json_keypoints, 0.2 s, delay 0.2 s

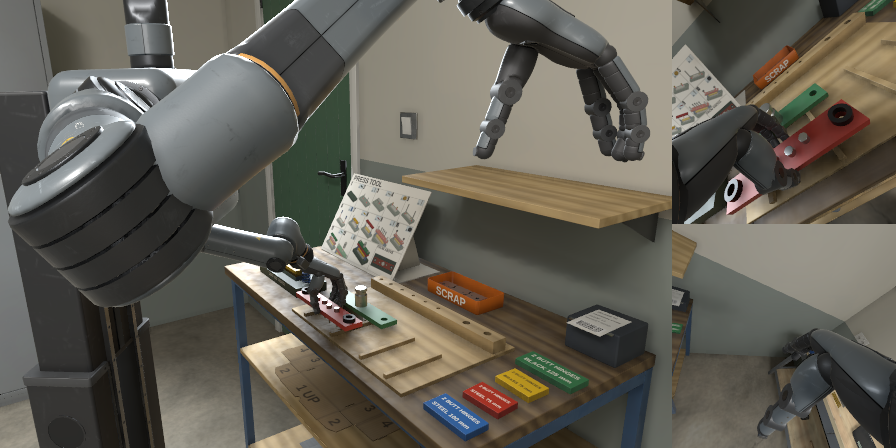R 546 -265 528, 0 0 -100, 100 0 0, 96, tips 17 -13 122, 29 106 123, 6 107 125, -18 107 121. L 252 404 56, 0 0 -100, -80 -60 0, 42, tips 17 -16 124, 26 -75 125, 6 -75 124, -15 -75 121. Base. Camera 390 -765 590, -9 96 -27, 100 9 -3
{"right": {"points": [545.7, -264.6, 647.8, 487.6, -264.9, 527.9, 603.6, -264.8, 527.7], "thumb": [16.8, -12.7, 121.9], "index": [29.1, 106.0, 123.5], "middle": [5.6, 107.0, 124.6], "ring": [-18.0, 106.8, 121.1]}, "left": {"points": [252.5, 404.3, 175.6, 227.3, 385.2, 55.8, 277.2, 422.2, 55.5], "thumb": [16.8, -16.3, 123.6], "index": [26.0, -74.6, 125.1], "middle": [5.6, -75.2, 124.3], "ring": [-15.1, -75.0, 121.4]}, "base": [0.0, 0.0, 0.000]}

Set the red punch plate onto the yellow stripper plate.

{"right": {"points": [544.3, -266.9, 647.8, 486.3, -267.0, 527.8, 602.3, -267.0, 527.8]}, "left": {"points": [231.5, 446.0, 240.1, 212.6, 431.6, 120.1, 250.8, 459.8, 120.1], "thumb": [19.9, -49.6, 114.3], "index": [24.1, -55.1, 120.5], "middle": [5.6, -67.2, 122.1], "ring": [-14.9, -69.5, 120.4]}}
